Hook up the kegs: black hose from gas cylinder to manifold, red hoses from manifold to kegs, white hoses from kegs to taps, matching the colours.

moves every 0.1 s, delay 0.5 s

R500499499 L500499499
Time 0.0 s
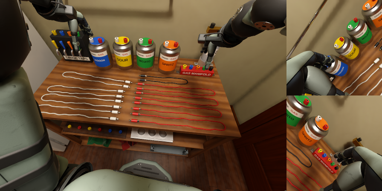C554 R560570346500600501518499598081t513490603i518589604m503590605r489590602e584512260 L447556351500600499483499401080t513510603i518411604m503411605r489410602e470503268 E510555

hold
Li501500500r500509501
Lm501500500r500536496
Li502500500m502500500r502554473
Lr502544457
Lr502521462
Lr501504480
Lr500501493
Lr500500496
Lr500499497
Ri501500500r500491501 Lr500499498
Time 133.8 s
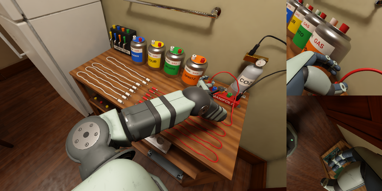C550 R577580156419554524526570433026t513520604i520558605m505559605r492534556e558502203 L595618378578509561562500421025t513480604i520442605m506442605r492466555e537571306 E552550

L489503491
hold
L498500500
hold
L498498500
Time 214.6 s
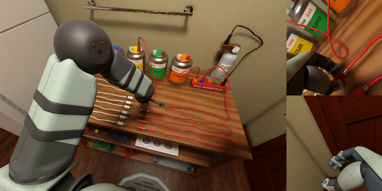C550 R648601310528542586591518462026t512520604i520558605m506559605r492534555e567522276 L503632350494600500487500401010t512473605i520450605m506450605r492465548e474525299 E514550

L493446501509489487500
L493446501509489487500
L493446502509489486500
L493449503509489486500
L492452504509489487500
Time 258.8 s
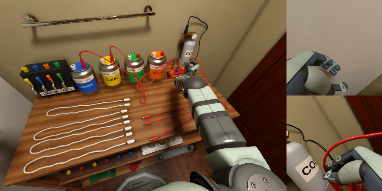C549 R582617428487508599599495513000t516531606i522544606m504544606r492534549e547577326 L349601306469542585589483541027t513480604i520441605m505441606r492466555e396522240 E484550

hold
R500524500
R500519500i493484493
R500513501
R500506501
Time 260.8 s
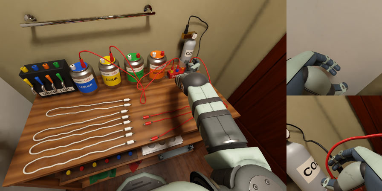C550 R582615427487510599599496513028t512519604i520560605m506560605r492534555e545572324 L349601305469542585589483541027t513480604i520441605m505441606r492466555e396521238 E484550

hold
R501499493
R502499487
R503500479
R504502473
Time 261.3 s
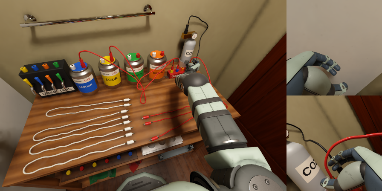C550 R582615427487510599599496513027t512519605i520559605m506559605r492534555e546573324 L349601305469542585589483541027t513480604i520441605m505441606r492466555e396521238 E484550

R504505468
R504507466
R505508469e498494499
R504506476
R502504486
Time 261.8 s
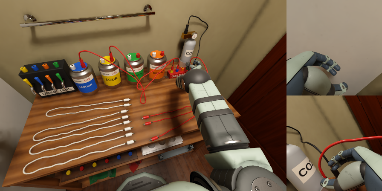C550 R583616421487510599599496513027t512519605i520559605m506559605r492534555e545568324 L349601305469542585589483541027t513480604i520441605m505441606r492466555e396521238 E484550

hold
hold
hold
hold
hold
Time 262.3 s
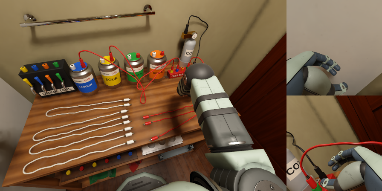C550 R584619406487510599599496514027t512519605i520559605m506559605r492534555e545562324 L348601305469542585589483541027t513480604i520441605m505441606r492466555e396521238 E484550

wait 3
R501490492
R502480485
R500468477498501501500
R497462473496503503500
R489462475492507505500
R482470478488509508500
R475478479487510509500e485457474
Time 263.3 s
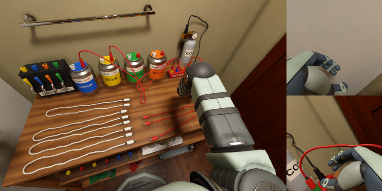C550 R585617404487510599599496513027t512519605i520559605m506559605r492534555e545561323 L348601305469542585589483541027t513480604i520441605m505441606r492466555e396521237 E484550

R473486478487511509500
R470492476486511509500
R470494475486511509500
R469496474486510509500
R469497474487511509500
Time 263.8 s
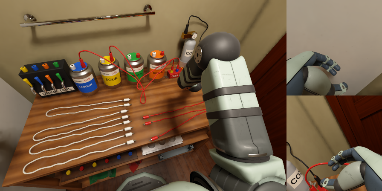C550 R580600392496522597600507503027t512519605i520559605m506559605r492534555e543536315 L348601305469542585589483541027t513480604i520441605m505441606r492466555e396521238 E484550

R468498474486511509500
R468498475486511509500
R469499475486511509500
R469499474487511509500
R469499474487510510500
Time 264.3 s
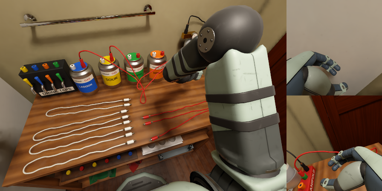C550 R564597379508546589596521481027t512519605i520559605m506559605r492534555e536521303 L348601305469542585589483541027t513480604i520441605m505441606r492466555e396521238 E484550

R470499474486511510500
R470498475486511509500
R469498475486511509500
R468499475486511509500
R469500475486511510500
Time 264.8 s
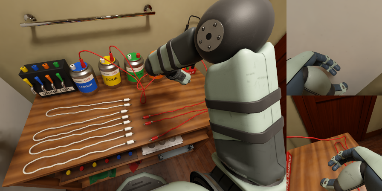C550 R546597366514568572586528457027t512519605i520559605m506559605r492534555e531516296 L349601305469542585589483541027t513480604i520441605m505441606r492466555e396521238 E484550

R470501475486510510500
R472502476487510509500
R473506477486511509500
R475510479486511509500
R478516481486511510500
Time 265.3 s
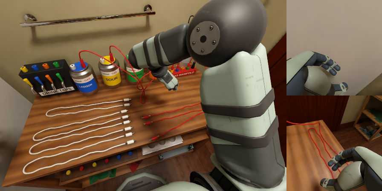C550 R530597352513585550570528434027t512519605i520559605m506559605r492534555e528516294 L349601305469542585589483541027t513480604i520441605m505441606r492466555e396521238 E484550

R481522483487511510500
R486531486487510509500
R489538489487510509500
R492539492488509509500
R493536494489509508500
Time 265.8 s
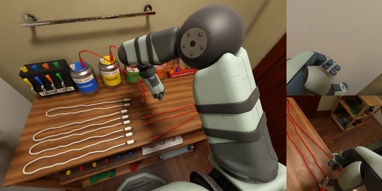C550 R514601340505596526551520416027t512519605i520559605m506559605r492534555e525520297 L349601305469542585589483541027t513480604i520441605m505441606r492466555e396521238 E484550

R495527495492507506500
R497520495494505505500
R499511497
hold
R501500499500500500500
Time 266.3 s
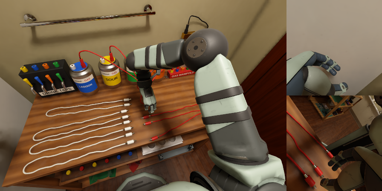C550 R507619333492600503533506406027t512519605i520559605m506559605r492534555e533533311 L349601305469542585589483541027t513480604i520441605m505441606r492466555e396521238 E484550

hold
hold
R500506500500500499500
R499514501501500497500
R498522502502501495500
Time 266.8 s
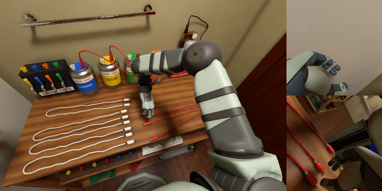C550 R505626332487599497527500404027t512519605i520559605m506559605r492534555e537541317 L349601305469542585589483541027t513480604i520441605m505441606r492466555e396521238 E484550

R498526502502501494500
R499525501501501496500
R500520500
R501513499
R501509499
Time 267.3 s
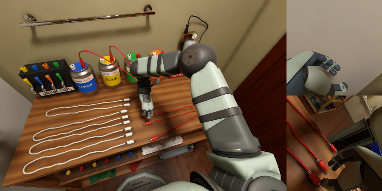C550 R505630332490599497527500404027t512519605i520559605m506559605r492534555e535543317 L349601305469542585589483541027t513480604i520441605m505441606r492466555e396521238 E484550

hold
hold
hold
R502504499t500503500i500498500m500499501
R502505499t500505500i500495500m500496501
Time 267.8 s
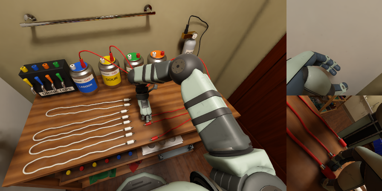C550 R504640333494600498525500403027t512519605i520559605m505558605r492534555e531551319 L349601305469542585589483541027t513480604i520441605m505441606r492466555e396521238 E484550

Rt501508498i499496499m500497499
Rt501517495i499491498m499493497r500500498
Rt502523493i498488497m499491496
R501505500500500500500r500500497
Rt501512496m500492497
R500504501m500491497r500500498
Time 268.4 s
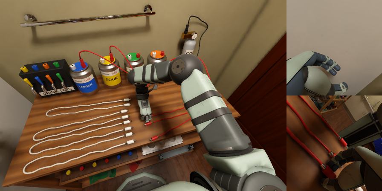C550 R504640334494600499525501403025t512520605i520558606m506556606r492534555e531552320 L349601305469542585589483541027t513480604i520441605m505441606r492466555e396521238 E484550

R500500501i499490498r500500498
R500495501r500500498
R501487500t500513495i499490497m500491496r500500498
R501479499
R501477498r500501498
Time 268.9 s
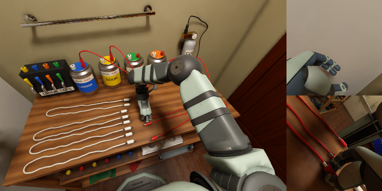C550 R504641333495600498525499403011t513531603i519556605m505554604r492534552e530552320 L349601305469542585589483541027t513480604i520441605m505441606r492466555e396521239 E484550

R501479498
R501487499
Rt501515495r500501498
hold
hold
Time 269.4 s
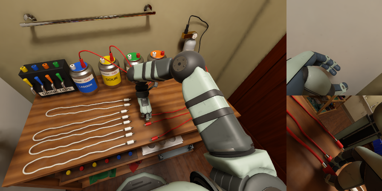C550 R504635333495600498525500403011t513530603i519553605m505553604r492534550e531549318 L349601305469542585589483541027t513480604i520441605m505441606r492466555e396521238 E484550

R503490500503498498500t501517493r500501500
R505479501506495496500t501518492i499491497m499491496
R506467503509493495500t502519492i499490497m499490496
R507460504511491493500
R509456506512490492500
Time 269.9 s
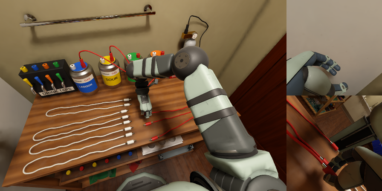C550 R504631333495600498525500403011t513529604i519553605m505553604r492536547e531545317 L349601305469542585589483541027t513480604i520441605m505441606r492466555e396521238 E484550

R510458507513489492500e481467467
R514463510513489492500
R517470513513489492500
R520479517513489492500
R523485520513489492500
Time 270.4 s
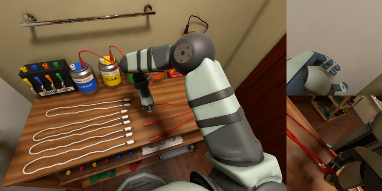C550 R506616335503599512537510408011t512530603i520553605m504552604r492537547e527534310 L349601305469542585589483541027t513480604i520441605m505441606r492466555e396521238 E484550

R526490522513489492500
R527494523513489492500
R529498524513490492500
R529500525513490492500
R530501526513489491500
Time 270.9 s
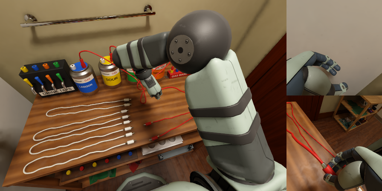C550 R514601342511593534554523419011t513530603i520553605m504552604r492537547e521521296 L349601305469542585589483541027t513480604i520441605m505441606r492466555e396521238 E484550

R530501526513489491500
R531501526514489492500
R530501526514489492500
R530501526513489492500
R531501527513489492500
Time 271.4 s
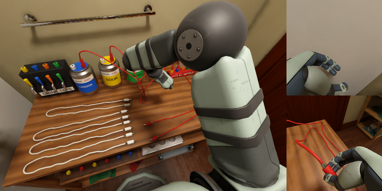C550 R529598357516579559574530440011t513530603i520553605m504552604r492537547e523518294 L349601305469542585589483541027t513480604i520441605m505441606r492466555e396521238 E484550

R530501527513489492500
R530501526513489492500
R530501526514489492500e505512514
R530502526514488492500e506515516
R530503527513488492500e508518518
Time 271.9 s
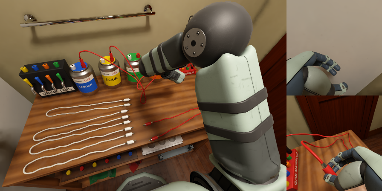C550 R544598372513560579588529463011t513530603i520553605m504552604r492537547e527519297 L349601305469542585589483541027t513480604i520441605m505441606r492466555e396521238 E484550

R530504526513489492500
R529506525514489492500
R528510524514489492500
R525517522513489492500
R521524519513489493500
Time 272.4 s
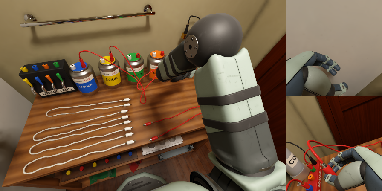C550 R559598387502538592597521489011t513530603i520553605m504552604r492537547e531524304 L349601305469542585589483541027t513480604i520441605m505441606r492466555e396521238 E484550

R514530516510492494500t501519492i499489497
R509533513507495496500
R503529509504497498500
R501522506
R499512503
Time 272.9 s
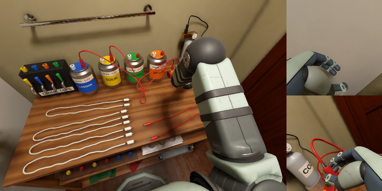C550 R573603400488517598599506511011t513530603i520553605m504552604r492537547e537538315 L348601305469542585589483541027t513480604i520441605m505441606r492466555e396521238 E484550

hold
hold
hold
hold
R498500508500500501500
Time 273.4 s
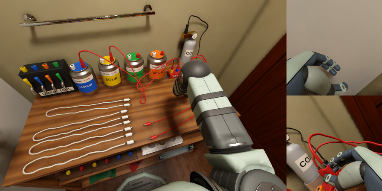C550 R575617406481509598598500519011t512530603i520553605m504552604r492537547e540559323 L349601305469542585589483541027t513480604i520441605m505441606r492466555e396521238 E484550

R496501518501500502500
R494503527
R493504530501501502500
R493503527501501502500
R495502522e499523501
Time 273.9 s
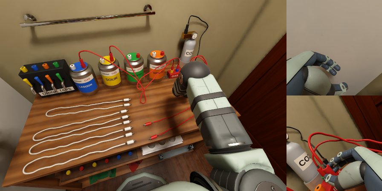C550 R575618406481509598598500519011t512530603i520553605m504552604r492537547e540560323 L349601305469542585589483541027t513480604i520441605m505441606r492466555e396521238 E484550

R497501516e499519501
R498501510e500515501
R500500504
hold
hold
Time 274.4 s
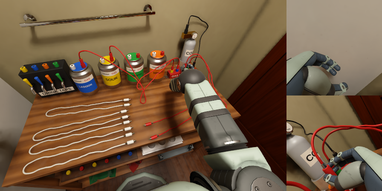C550 R572619420482506598598503518011t512530603i520553605m504552604r492537547e541568324 L349601305469542585589483541027t513480604i520441605m505441606r492466555e396521238 E484550

hold
R501501499
R501502500
R501503500
R501503499
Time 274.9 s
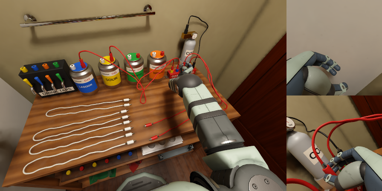C550 R571620424482506598598503518011t512530603i520553605m504552604r492537547e540573324 L349601305469542585589483541027t513480604i520441605m505441606r492466555e396521238 E484550

R501504498
R500504499
hold
hold
R501503499500500501500
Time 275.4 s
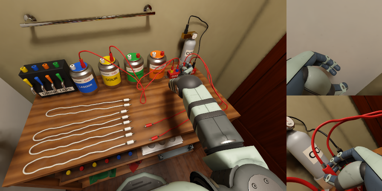C550 R571621425482506598598503518011t512530603i520553605m504552604r492537547e541575324 L349601305469542585589483541027t513480604i520441605m505441606r492466555e396521238 E484550

hold
R500502498500500500500
R500503498502500499500
R500503498505500499500
R500504498
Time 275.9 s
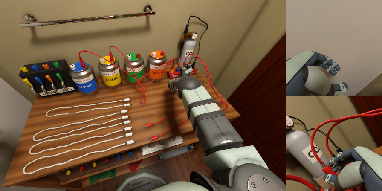C550 R571622425482506598598503518011t513530603i520553605m505552604r492537547e541576324 L348601305469542585589483541027t513480604i520441605m505441606r492466555e396521238 E484550

R500506498
R501507498i498489496m500490496
R501508498
hold
hold
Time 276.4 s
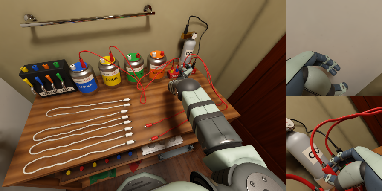C550 R571622424482501598598501518011t513530603i520553605m505552604r492537547e541579324 L348601305469542585589483541027t513480604i520441605m505441606r492466555e396521238 E484550

hold
hold
hold
hold
hold
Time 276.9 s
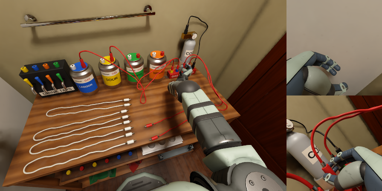C550 R571622425482500598598501518011t514530603i520553605m505552604r492537547e542581324 L348601305469542585589483541027t513480604i520441605m505441606r492466555e396521239 E484550

hold
hold
R500507499499499498500
R500508498499499497500t499522490i497486495m500489495
R500509498499500498500t499523489i497485494m500488495
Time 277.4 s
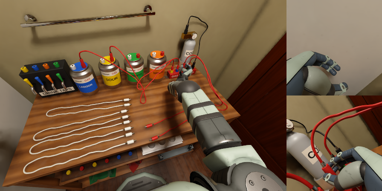C550 R571622425482500598598500518011t514530603i520553605m505552604r492537547e542581324 L348601305469542585589483541027t513480604i520441605m505441606r492466555e396521239 E484550

R501508498t499524489
hold
R501508499m498488495
hold
hold
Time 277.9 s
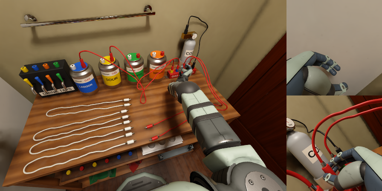C550 R571623424482501598598498518010t514530603i520553605m506552604r492537547e542582324 L348601305469542585589483541027t513480604i520441605m505441606r492466555e396521239 E484550

hold
R501503499
R501499499t499519492i499489496m499491496
R500499499t500507498i500496499m500497499
R500499499t501500500i500501500m500501500
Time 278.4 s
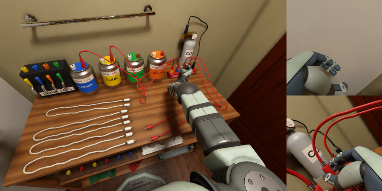C550 R571623425482500598598497518010t514530603i520553605m506552605r492537547e542583324 L349601305469542585589483541027t513480604i520441605m505441606r492466555e396521239 E484550

Rt501500500
Rt500499500i499501500m500501500
R501499499i500501500
Rt500497500i500503500m500503500
Rt500496500i500504500m500504500
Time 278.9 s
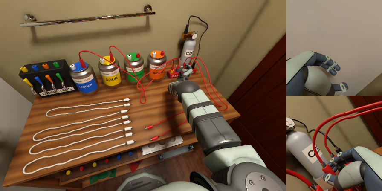C550 R571623424482502598598498518012t514529604i520553605m506553605r492537547e541581323 L348601305469542585589483541027t513480604i520441605m505441606r492466555e396521238 E484550

Ri500502500m500503500
Rt499497500r500499503
R501498499499500500500t499498500m499500500r500498505
R500494499496500500500t499498500r500498506
R500490499493500501500r500499505
R501491499
